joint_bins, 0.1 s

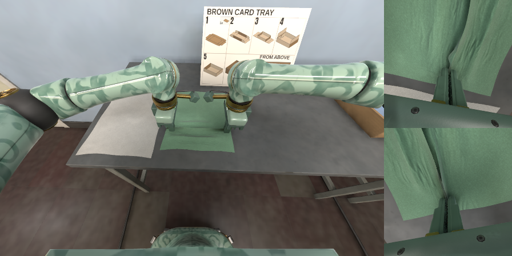R joints 110 36 -97 111 119 -99 19, 509 -129 14, 1 1 -100, 100 -5 0, 3. L joints 97 25 -81 104 120 -118 24, 516 75 14, 0 0 -100, -100 6 0, 2. Torso joints 140. Base. Head 0 54. Camera 236 0 399, 58 0 -81, 0 -100 0

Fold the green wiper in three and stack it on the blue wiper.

131 128 128 128 132 126 128 0 131 128 128 127 132 127 129 0 128 128 128 128 128 128
